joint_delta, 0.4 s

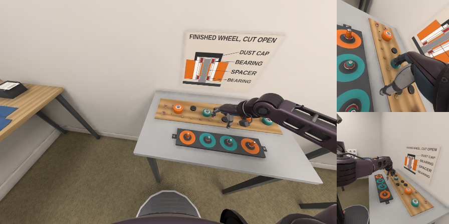R joints 71 77 -77 117 80 -50 6, 455 -250 931, 0 0 -100, 82 57 0, 71, tips 13 -3 105, 20 81 105, 5 81 105, -8 34 55, -18 33 50. Torso joints 643. Base. Camera 129 -2 1361, 66 1 -75, 1 -100 0

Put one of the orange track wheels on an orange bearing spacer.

R491516523335568504417500t500500500i500501500m500501500r500500500l500500500 B500500500
